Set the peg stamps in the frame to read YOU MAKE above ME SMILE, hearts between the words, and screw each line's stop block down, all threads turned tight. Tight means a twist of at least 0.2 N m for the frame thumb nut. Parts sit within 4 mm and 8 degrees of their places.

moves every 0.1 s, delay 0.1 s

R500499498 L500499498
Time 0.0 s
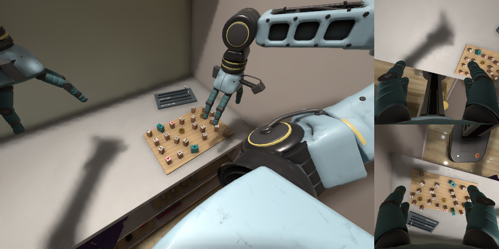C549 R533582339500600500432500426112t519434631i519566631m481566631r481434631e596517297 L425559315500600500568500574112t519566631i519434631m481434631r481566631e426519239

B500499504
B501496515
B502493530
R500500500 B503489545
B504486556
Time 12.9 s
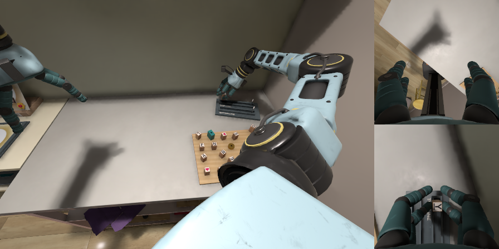C549 R550620407454588509519500598014t519485631i519515631m481516631r481484631e586549329 L424559315500600500568500574112t519566631i519434631m481434631r481566631e426518239

hold
R500501498503500499500r500504499
R500504497507500499500
R499506497510500498500
R499507496510501498500m500495498
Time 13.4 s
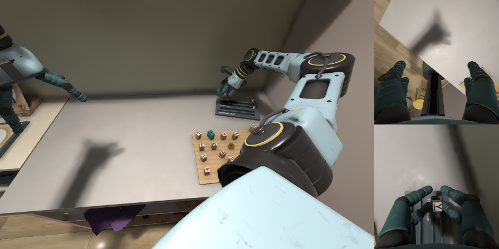C549 R549621407454588512518496598014t519485631i519515631m481516631r481484631e587547328 L424559315500600500568500574112t519566631i519434631m481434631r481566631e426518239

R500506496509501498500r500505499
R500504497
R500502498504500500500
hold
hold
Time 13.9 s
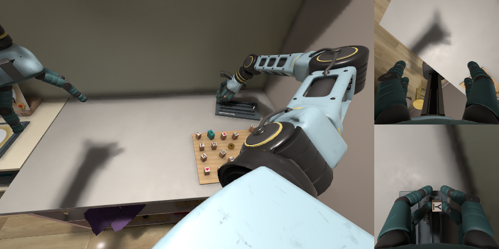C549 R549623407456587521519486597014t519485631i519515631m481515631r481484632e588544326 L424559315500600500568500574112t519566631i519434631m481434631r481566631e426519239

Rr500506498
hold
hold
R500501499498500500500
R500504500497499500500r500506498
R499507500497499500500m500495499
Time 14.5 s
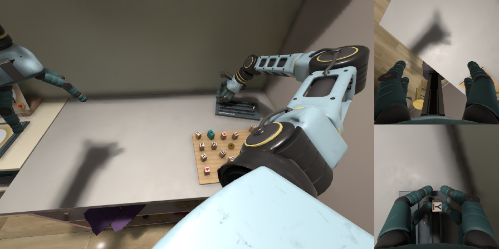C549 R549624407456587520519487597014t519485631i519515631m481515631r481484631e588545327 L424559315500600500568500574112t519566631i519434631m481434631r481566631e426519239

R500508500r500507498
R500507499
R500506498t500494500i500506500m500501499r500500498
R500504498m500503499r500499498
Rm500503499r500498499
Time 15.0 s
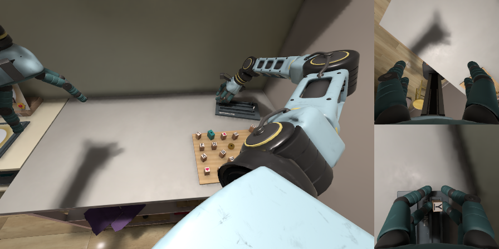C549 R549627408456588518518489598022t519481631i519519631m481518631r481485630e587547328 L424559315500600500568500574112t519566631i519434631m481434631r481566631e426519239

Rm500502499r500496500
Rm500502499r500495501
Rm500502500r500494501
R500501499r500494502
Rm500501501
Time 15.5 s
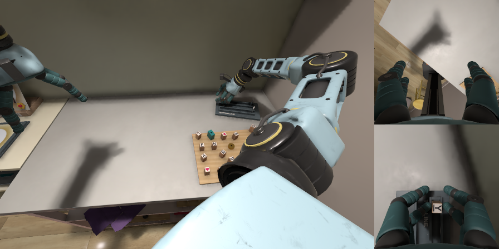C549 R549628407456588518518489598026t519479631i519521631m481520630r481481630e587548328 L424559315500600500568500574112t519566631i519434631m481434631r481566631e426519239

hold
Rr500498501
R500498499499499501500r500500501
R500492500494498502500
R501485500489496503500r500501500
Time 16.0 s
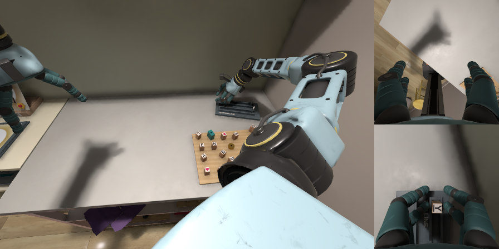C549 R549627407455588516517491598026t519479631i519521631m481521631r481478631e587548329 L424559315500600500568500574112t519566631i519434631m481434631r481566631e426518239

R502477497490490502500
R504473492493484502500
R506478486497479502500
R509485482499476502500
R510493479500474502500
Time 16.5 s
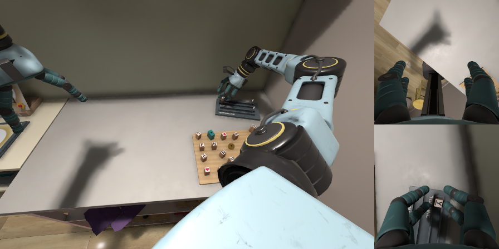C549 R551619404451587498496500600026t519479631i519521631m481521631r481479631e584552331 L424559315500600500568500574112t519566631i519434631m481434631r481566631e426518239

R510497478500473502500
R510499478499473502500
R511499478499474501500
R511499478499474501500
R511499478499474501500
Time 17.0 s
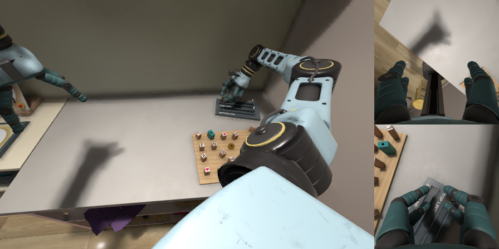C549 R555618396453586480460500592026t519479631i519521631m481521631r481479631e583554332 L424559315500600500568500574112t519566631i519434631m481434631r481566631e426518239

R511499478499473501500
R512498479499473501500
R511499479498473502500
R512499478498474501500
R512499478498474501500
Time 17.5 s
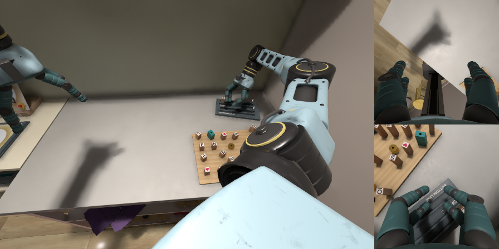C549 R560618388462585463429500571026t519479631i519521631m481521631r481479631e581555333 L424559315500600500568500574112t519566631i519434631m481434631r481566631e426518239

R512499479498474501500
R512499479498474501500
R511499479498474501500
R512499479498474500500
R512498479498473500500
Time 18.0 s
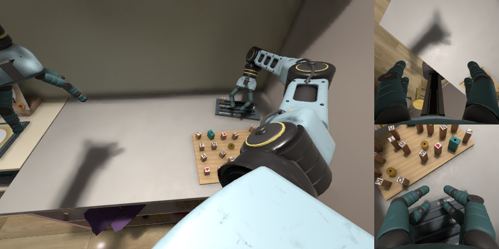C549 R565618379477583450409500541026t519479631i519521631m481521631r481479631e582555332 L424559315500600500568500574112t519566631i519434631m481434631r481566631e426518239

R511498480498473500500
R512499480498474500500
R512499480498474501500
R511499480498474501500
R511499480498474500500
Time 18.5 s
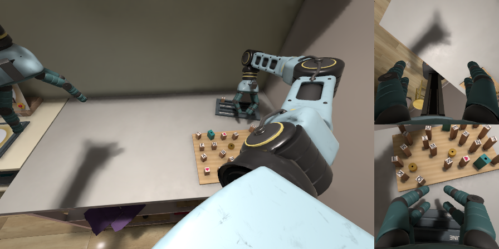C549 R571618372497582443400500505026t519479631i519521631m481521631r481479631e585551330 L424559315500600500568500574112t519566631i519434631m481434631r481566631e426519239

R511499480498474500500
R512499481498474499500
R512498481498474500500
R511499481498473499500
R511499481498473499500
